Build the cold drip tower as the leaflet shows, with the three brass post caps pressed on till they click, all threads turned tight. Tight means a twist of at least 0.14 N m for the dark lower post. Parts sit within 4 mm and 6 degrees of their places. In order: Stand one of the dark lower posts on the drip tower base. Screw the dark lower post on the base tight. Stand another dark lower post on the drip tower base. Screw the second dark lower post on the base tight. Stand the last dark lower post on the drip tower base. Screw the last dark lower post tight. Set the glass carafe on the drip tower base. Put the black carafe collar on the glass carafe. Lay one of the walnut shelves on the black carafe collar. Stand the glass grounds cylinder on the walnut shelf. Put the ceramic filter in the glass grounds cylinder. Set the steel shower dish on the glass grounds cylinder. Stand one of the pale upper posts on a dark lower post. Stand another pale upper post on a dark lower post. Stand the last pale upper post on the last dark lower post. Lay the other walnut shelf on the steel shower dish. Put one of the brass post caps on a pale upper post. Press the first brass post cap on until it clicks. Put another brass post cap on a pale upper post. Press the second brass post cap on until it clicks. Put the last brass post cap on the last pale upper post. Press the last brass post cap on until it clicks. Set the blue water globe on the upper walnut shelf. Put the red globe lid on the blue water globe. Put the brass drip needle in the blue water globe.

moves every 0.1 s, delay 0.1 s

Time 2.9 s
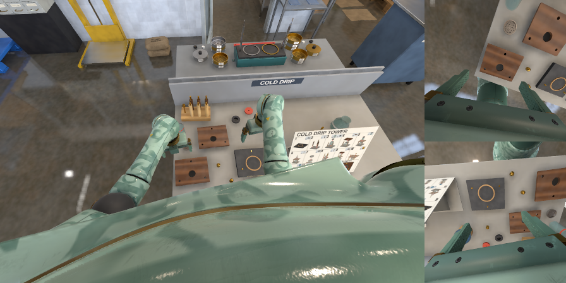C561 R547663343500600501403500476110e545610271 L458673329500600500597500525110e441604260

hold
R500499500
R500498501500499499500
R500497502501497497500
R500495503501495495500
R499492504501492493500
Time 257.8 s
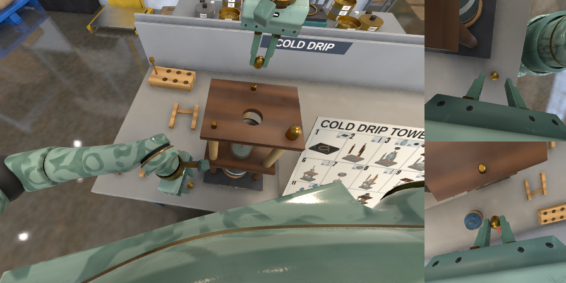C561 R525563338499600500403499522021e594513316 L480633285520598495476500403044e398575272

R487468455
R489482459
R491495466
R494506479
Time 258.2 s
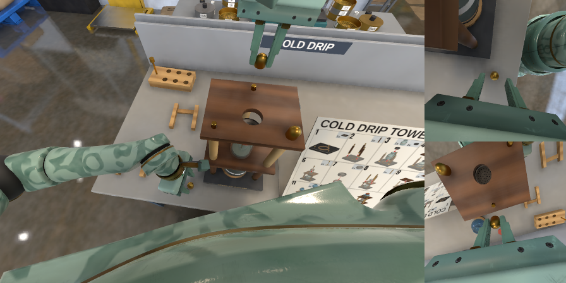C561 R521554321499600500403499522021e593508315 L480633285520598495476500403044e398575272

R497512490
R499509497
hold
hold
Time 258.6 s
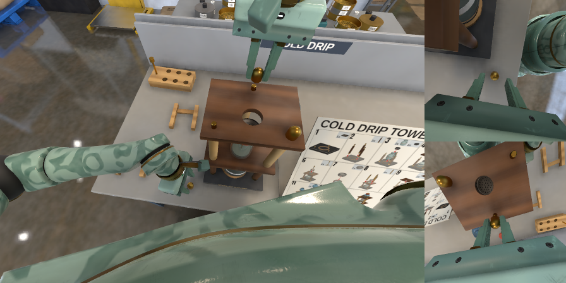C561 R520558319499600499403499522021e592510316 L480633285520598496476500403044e398575272

hold
R499501499
R499502499
R500503499
R500504499
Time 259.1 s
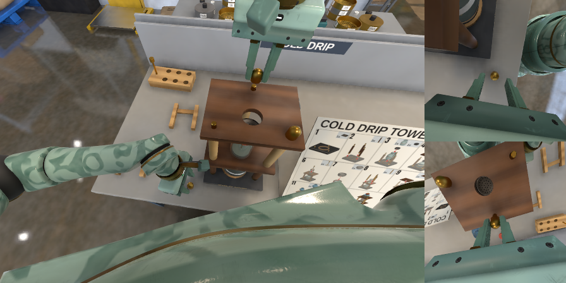C561 R520558319499600499403499522021e592510316 L480633285520598496476501403044e398575272

R500504499
R500504499
R500504500
R500504500
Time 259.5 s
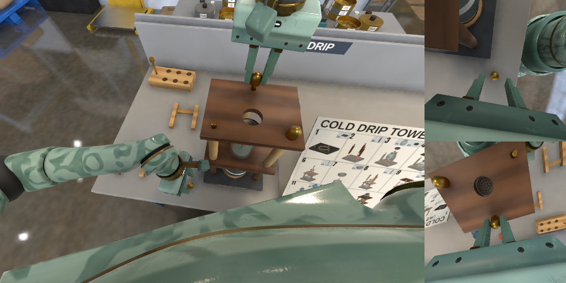C561 R520560319499600499403499522021e592512317 L480633285520598496476501403044e398575272

R500504499
R500504499
R500504500
R500504500
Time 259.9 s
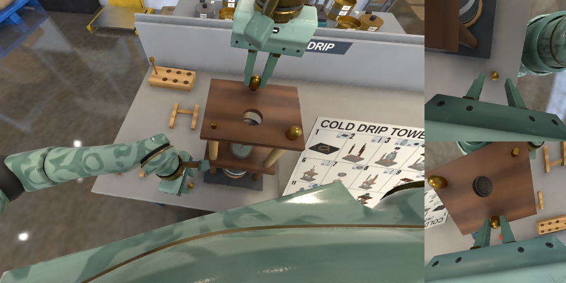C561 R520562319499600499403499522021e592513317 L480633285520598496476501403044e398575272

R500504499
R500504499
R500503499
R500499499
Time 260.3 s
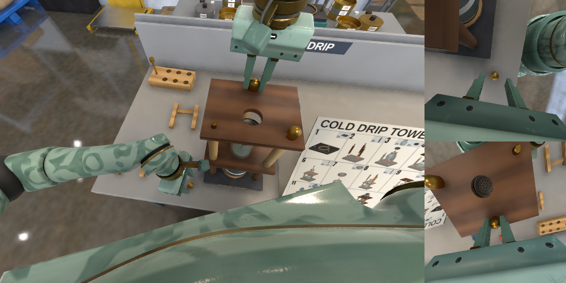C561 R520564319499600499403499522021e592513317 L480633285520598496476501403044e398575272

hold
R500500500
hold
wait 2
R500500499500500500510
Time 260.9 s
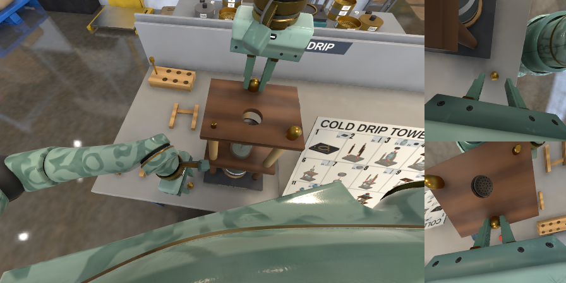C561 R520564319499600499403499522021e592513317 L480633285520598496476501403044e398575272

R500500499501500500507
R500499500
R500494500500500500500
R500487499
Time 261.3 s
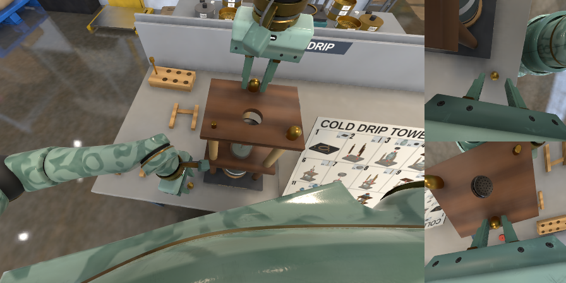C561 R520564319499600500403499522028e592513317 L480633285520598496476501403044e398575272

R500484499
R500485499
R500490500
R500496500
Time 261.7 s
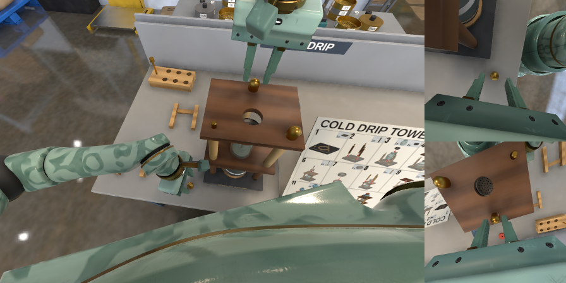C561 R520558319499600500403499522028e592510316 L480633285520598496476501403044e398575272

hold
R500500499500500500472
hold
hold
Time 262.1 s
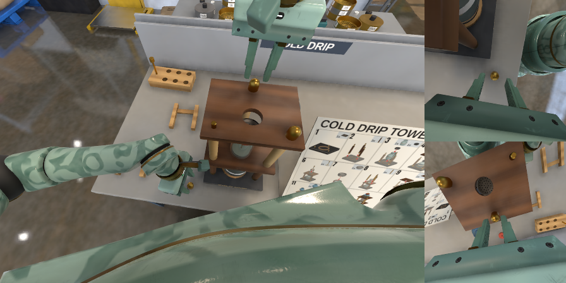C561 R520558319499600499403499522000e592510316 L480633285520598496476501403044e398575272

hold
hold
R500502500
R500506500
R500508499
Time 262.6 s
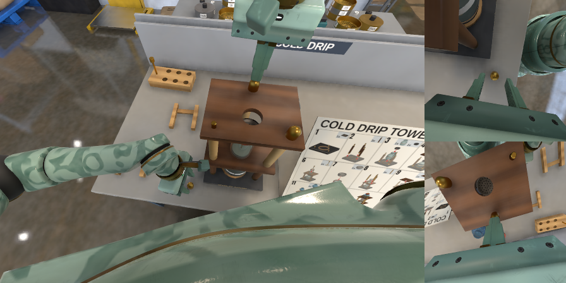C561 R520559319499600499403499522000e592511316 L480633285520598496476501403044e398575272

R500508499
R500509500500500499500
R501512500500500499500
R501512500
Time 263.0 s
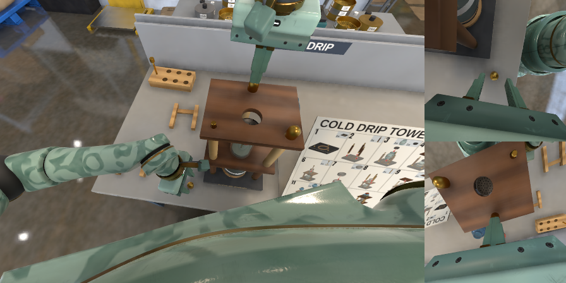C561 R520560319500600500403499522000e592511317 L480633285520598496476501403044e398575272

hold
hold
R501501500 L500505501
R501489500 L501511501
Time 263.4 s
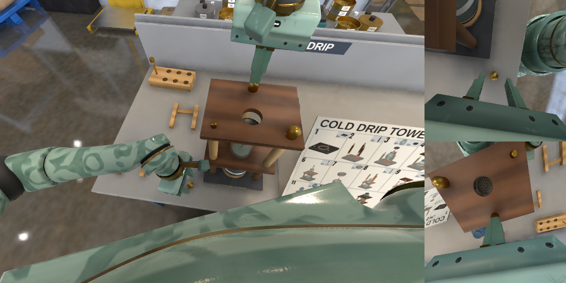C561 R520559319500600500403500522000e592511317 L480634285520598496476501403044e398575272

R503477502 L501514501
R507472504500500500540 L500514499
R517484512500500500540 L500513499
R527501521500500500540 L500510499500500500460
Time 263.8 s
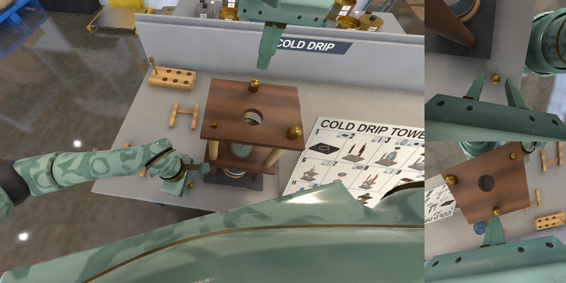C561 R523551321500600500402500522027e595507314 L480640285520598495476500403044e399578270

R537517528500500500540 L500506500500500500460
R541528531500500500540 L500501500500500500467
R542536531
R540540531
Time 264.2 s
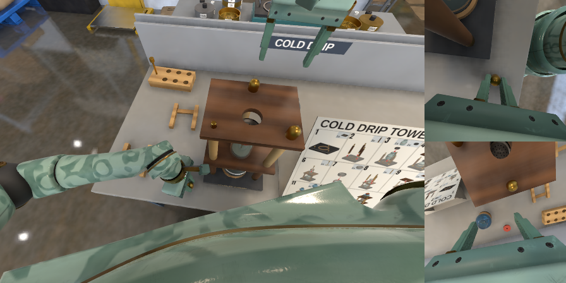C561 R540562334499600499403499522080e607514308 L480641285520598495476500403021e399579270

R538543529
R537545528
R535547527
R533548525501500500500
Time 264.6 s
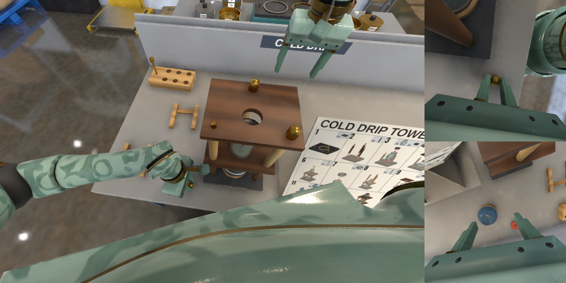C561 R555581347499600499403499522080e613524304 L480641285520598495476500403021e399579270

R531550524
R529551522 L500497500
R523548517 L500489500
R516542512 L499480503
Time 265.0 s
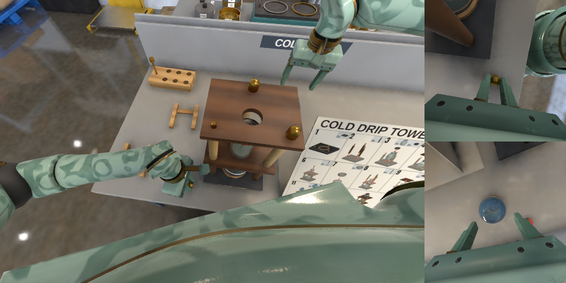C561 R567602356499600499403499523080e615532303 L480639285520598495476500403021e399578270

R509532508 L494471513500503500500
R504521504 L489465523500507500500
R501511501 L485460533500512500500
L484458540500516500500
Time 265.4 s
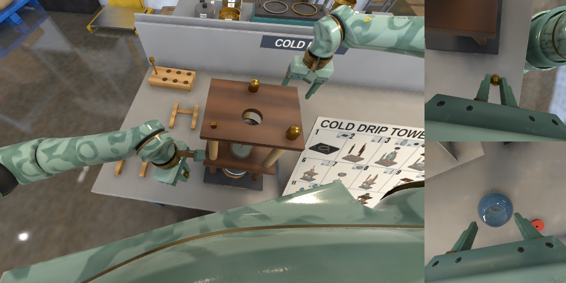C561 R570612358499600500403499523080e614536304 L475625294520598494466501406021e396568275

L484457542500518500500
L485456542500518500500
L487454540500517500500
L491452537500517501500
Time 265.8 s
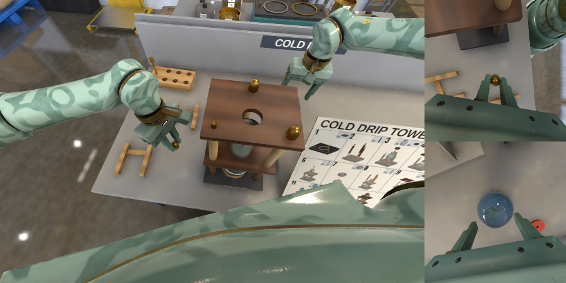C561 R570613358499600500403499523080e614536304 L469606312517598488443500418021e396551283

L497448532500518501500
L504444524500518500500
L514443510501518500500
L523445496501517500500
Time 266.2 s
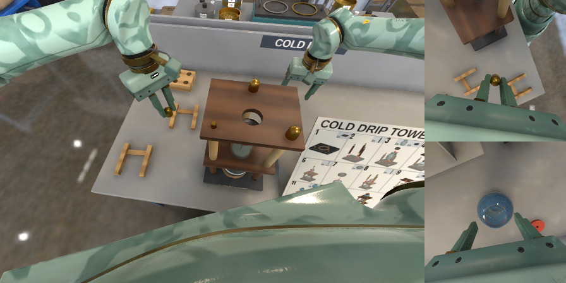C561 R570613358499600500403499523080e614536304 L470582322513598485423500436021e404532290

L530451482500517500500
L534458472500518500500
L536465464500518500500
L537471460499517500500
